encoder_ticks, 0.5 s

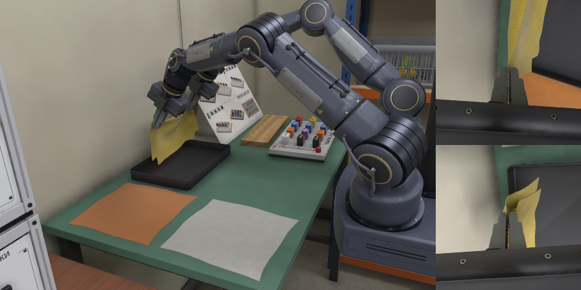R joints -9 50 1 62 -34 43 113, 721 -151 182, 52 1 -85, -85 -1 -52, 2. L joints -20 57 -2 54 -36 48 -56, 722 47 181, 52 0 -85, -85 -1 -52, 2. Torso joints 495. Base. Camera 35 970 550, 43 -83 -37, -89 -45 -4
1946,2615,2061,2751,1661,2541,3336,2,1821,2701,2030,2667,1643,2593,1407,2,495,0,0,2048

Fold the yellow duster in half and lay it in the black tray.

1950,2660,2057,2681,1659,2519,3325,2,1832,2749,2030,2586,1637,2580,1387,1,495,0,0,2048
